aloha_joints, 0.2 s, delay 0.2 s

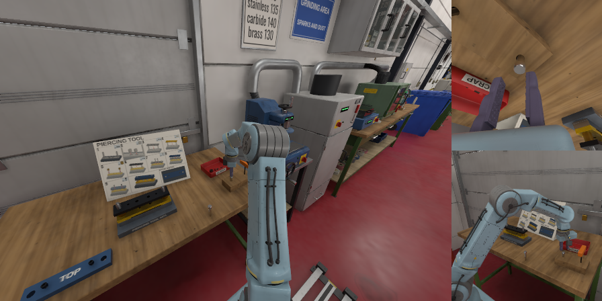R joints 40 30 18 90 -30 72 -95, 534 -250 100, 1 -1 -100, -82 57 -1, 30. Torso joints 450. Base. Camera 16 134 585, 73 -49 -48, -56 -83 0
[0.698, 0.527, 0.316, 1.569, -0.528, 1.249, -1.651, 0.41, 0.450, 0.000, 0.000, 0.000]

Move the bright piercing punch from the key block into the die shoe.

[0.693, 0.549, 0.312, 1.597, -0.518, 1.189, -1.620, 0.37, 0.450, 0.000, 0.000, 0.000]
